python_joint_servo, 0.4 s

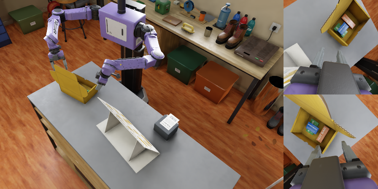R joints 95 40 88 83 -55 -86 24, 612 -140 995, 18 30 -94, 69 -72 -10, 70. L joints 86 48 104 84 -51 -95 5, 601 195 1013, 14 -40 -91, -86 -51 9, 44. Torso joints 739. Base. Camera 1330 909 2065, -59 -31 -75, -52 85 6
right.servo_j([1.662, 0.697, 1.542, 1.448, -0.967, -1.499, 0.423])
right.gripper.move(0.070)
left.servo_j([1.495, 0.838, 1.810, 1.460, -0.884, -1.666, 0.096])
left.gripper.move(0.044)
torso.move(0.739)
base.move(0.000, 0.000, 0.000)

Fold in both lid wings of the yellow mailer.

right.servo_j([1.552, 0.783, 1.715, 1.308, -0.810, -1.631, -0.094])
right.gripper.move(0.064)
left.servo_j([1.439, 0.643, 1.915, 1.069, -0.781, -1.794, -0.379])
left.gripper.move(0.038)
torso.move(0.742)
